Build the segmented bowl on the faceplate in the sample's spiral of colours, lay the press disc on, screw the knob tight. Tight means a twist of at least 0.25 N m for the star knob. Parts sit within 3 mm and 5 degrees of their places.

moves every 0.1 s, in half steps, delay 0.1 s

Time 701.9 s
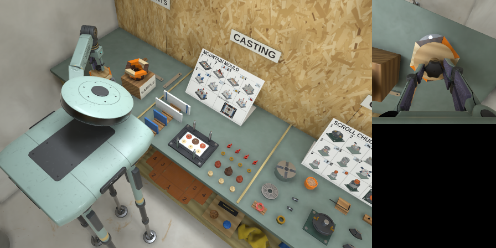C554 R378792567500600500405500532040e377754479

hold
hold
hold
R500500500500516500500
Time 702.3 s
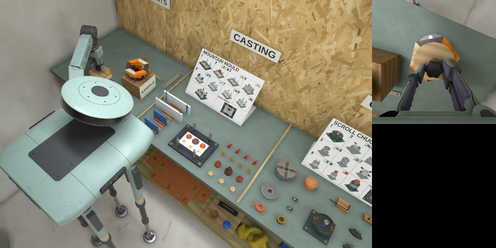C554 R378792567500600500405500532039e377754479

R500500500500546500500
R500500500500578500500
R500500500500600500500
R500500500500612500500
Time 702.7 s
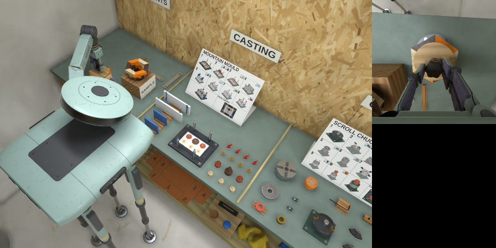C554 R378792567500600500438500578039e377755479

R500500500500616500500
R502500499500618500500
R501500497500616500500
R501500497500616500500
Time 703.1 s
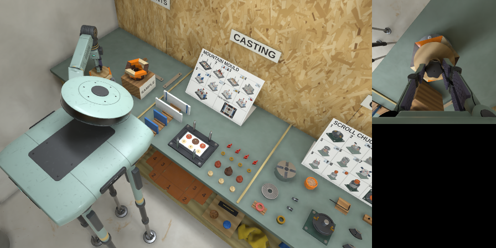C554 R378792567500600500515500599039e376757480

R501500497500618500500
R501500497499620498500
R501500497499618498500
R501500497500616500500
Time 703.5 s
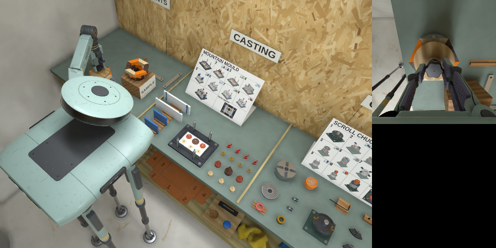C554 R378792567500600500577500563039e376759481

R501500497500616500500
R499500498500618500500
R499500498498618501500e502494499
R499500498498616501500
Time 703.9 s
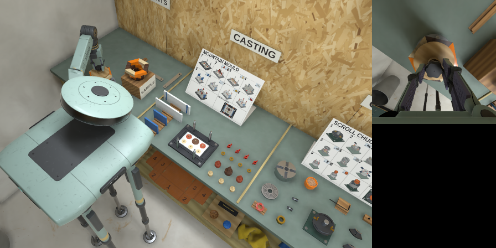C554 R378792567500600500597500477039e375760481

R499500498500616500500
R499500498500618500500
R499500498500616500500
R499500498500618500500
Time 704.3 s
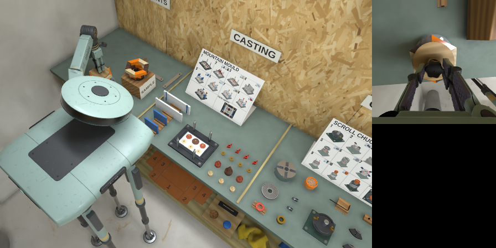C554 R378792567501600500558500419039e375761481

R499500498501618502500e500494500
R499500498501616502500e501486494
R499500498501614502500
R499500498501618502500
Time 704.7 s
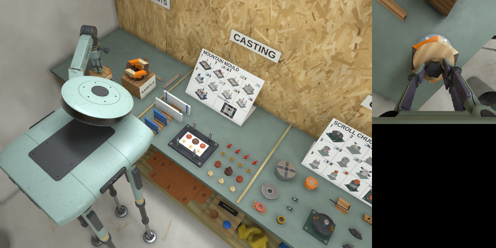C554 R378792567500600500480500402039e376760481

R499500498500618500500
R499500498500618500500
R499500498500616500500
R500500500500608500500
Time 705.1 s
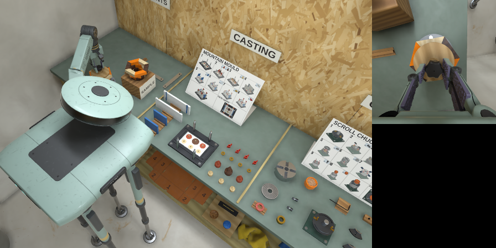C554 R378792567500600500414500450039e375761481

R500500500500592500500
R500500500500566500500
R500500500500534500500
hold
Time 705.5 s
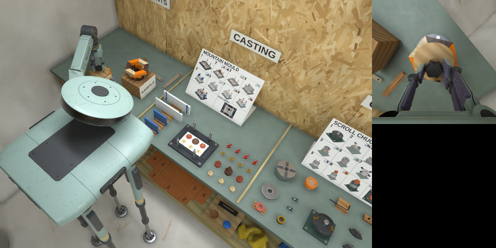C554 R378792567500600500400500495039e375762482

hold
R500500500500500500510
R500500500500500500509
hold
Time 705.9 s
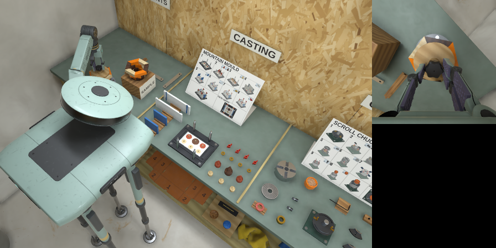C554 R378792567500600500400500496048e375762482

hold
R500500500500496500500
R500500500500470500500
R500500500500438500500
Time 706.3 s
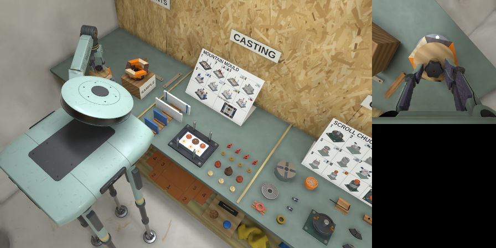C554 R378792567500600500402500482048e375762482

R500500500500410500500
R498500501500394500500
R498500501500384500500
R500500500500384500500
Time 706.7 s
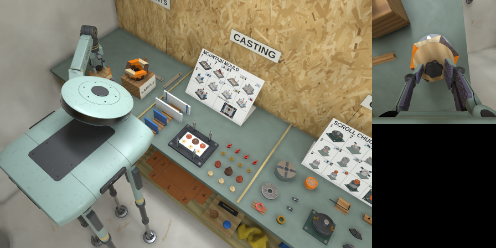C554 R378792567500600500432500426048e376761481

R500500500500382500500
R500500500500384500500
R498500501500384500500
R500500500500384500500
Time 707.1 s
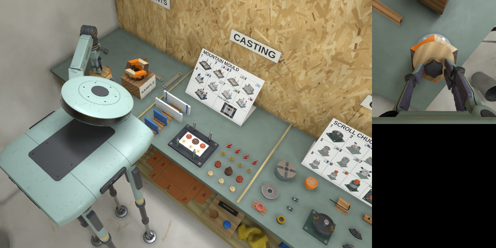C554 R378792567500600500508500400048e376759481

R500500500500382500500
R500500500500382500500
R499500498500386500500
R499500498500382500500
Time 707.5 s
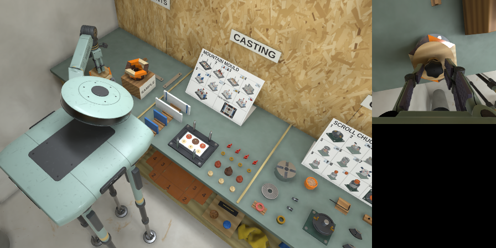C554 R378792567500600500584500446048e376757480

R500500500500384500500
R500500500500382500500
R500500500500386500500
R500498500500384500500
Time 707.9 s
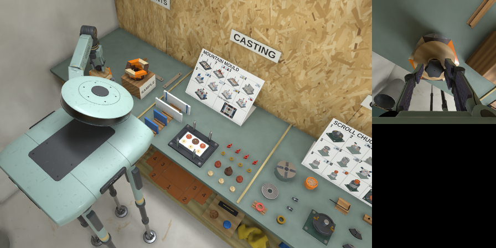C554 R378792567500600500599500516048e377755479

R500500500500384500500
R500500500500384500500e498502501
R502500499500382500500
R502500499500382500500
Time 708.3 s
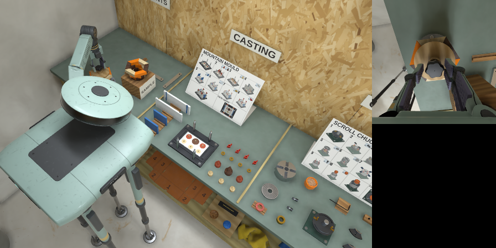C554 R378792567500600500555500583048e377754479

R500500500500382500500e500500500
R500500500499384498500e498510504
R500500500499384498500
R500500500500386500500
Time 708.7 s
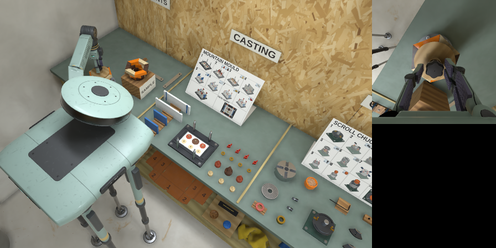C554 R378792566501600500476500597048e377754479

R500500500500384500500e502496499
R500500500500388500500
R501500502500398500500e499504503
R502498499500414500482
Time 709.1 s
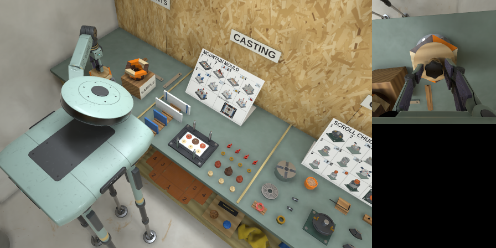C554 R378792567500600500411500545048e377753479

R500500500500450500500
hold
hold
hold
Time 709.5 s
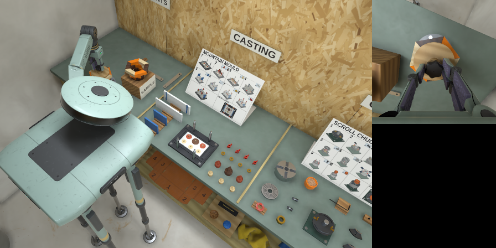C554 R378792567500600500405500532039e377753479

hold
R500500500500506500500
R500500500500532500500
R500500500500562500500
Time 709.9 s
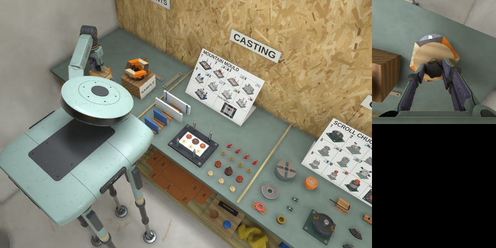C554 R378792567500600500408500539038e377753479

R500500500500590500500
R500500500500608500500
R502500499500616500500
R502500499500618500500
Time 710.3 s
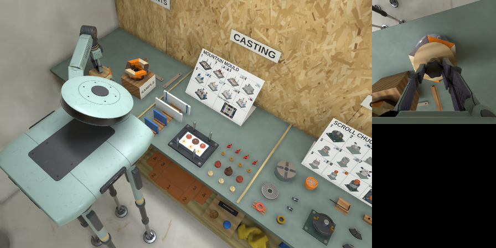C554 R378792567500600500456500590038e376755479

R502500499500616500500
R501500497500616500500
R501500497500618500500
R501500497500618500500
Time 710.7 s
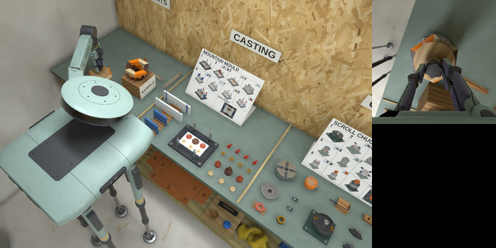C554 R378792567500600500536500593038e376757480

R501500497500616500500
R501500497500616500500
R501500497500616500500
R501500497500616500500
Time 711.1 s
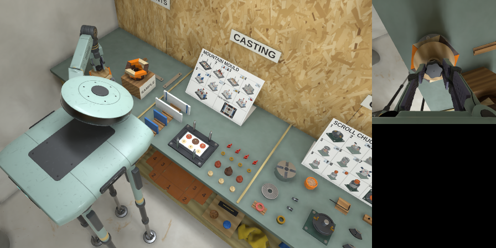C554 R378792567500600500593500537038e376759481

R498500497500618500500
R498500497500616500500
R498500497500616500500e499494494
R499500498500618500500
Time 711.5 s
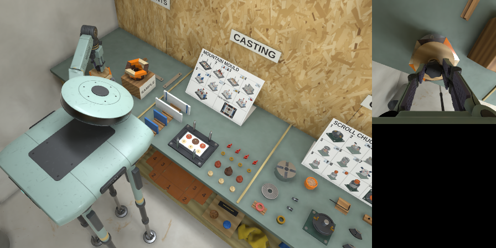C554 R378792567500600500585500447038e376760481

R499500498500614500500
R499500498500614500500
R499500498500618500500
R497500499500616500500
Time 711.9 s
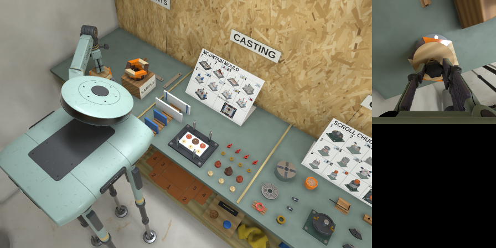C554 R379792567500600500520500402038e375761481

R497500499500618500500e501490494
R497500499500618500500
R497500499500614500500
R497500499500614500500
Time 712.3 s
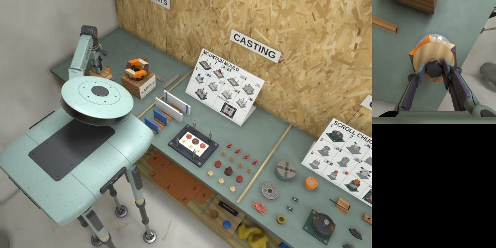C554 R378792567500600500441500419038e375760481

R498500501500618500500
R498500501500614500500
R500500500500604500500
R500500500500582500500
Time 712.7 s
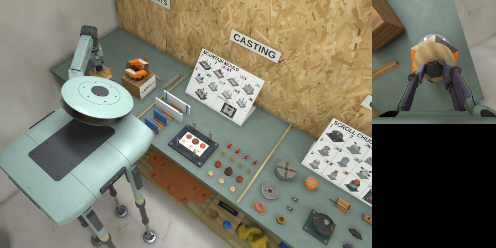C554 R378793566500600500404500474038e375761481

R500500500500550500500
R500500500500518500500
hold
hold
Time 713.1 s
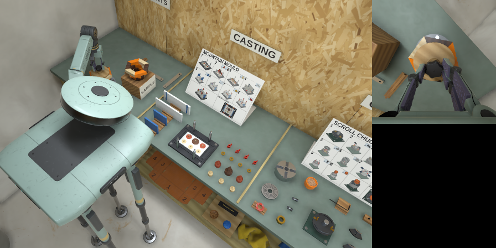C554 R378793566500600500400500496038e375762481

R500500500500500500510
hold
hold
hold
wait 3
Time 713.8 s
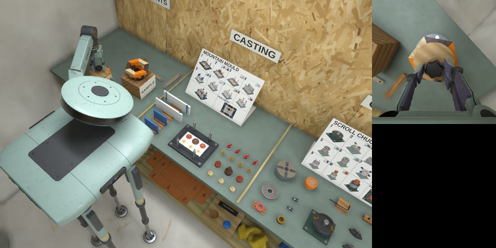C554 R378793566500600500400500496049e375762481

hold
R500500500500496500500
R500500500500470500500
R500500500500438500500
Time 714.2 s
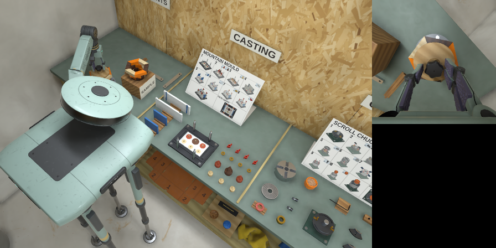C554 R378793566500600500402500482048e375762481

R498500501500410500500
R498500501500394500500
R500500500500386500500
R500500500500384500500
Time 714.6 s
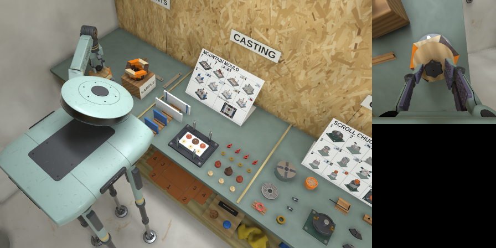C554 R378793567500600500432500426048e375760481

R500500500500382500500
R500500500500382500500
R500500500500384500500
R500500500502386499500
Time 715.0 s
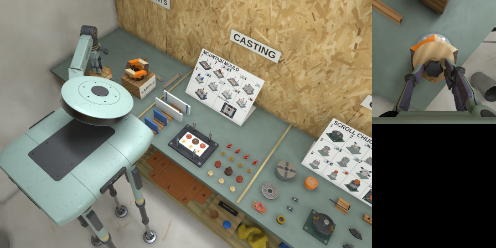C554 R378793567500600500509500400048e376759481

R498500501502386499500
R500500500500384500500
R500500500499384498500
R500500500500384500500
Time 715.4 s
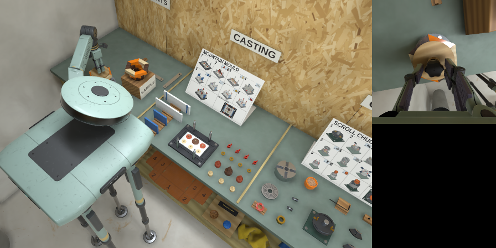C554 R378793567500600500579500439048e376757480

R499500498500384500500
R502500499500382500500
R500500500500382500500
R500500500500382500500
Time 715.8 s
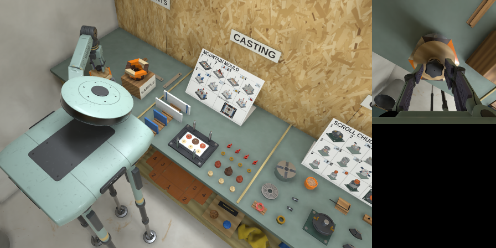C554 R378793567500600500597500526048e377754479

R499500498500386500500e498502501
R500500500499382498500
R500500500499382498500
R500500500500384500500e502494499
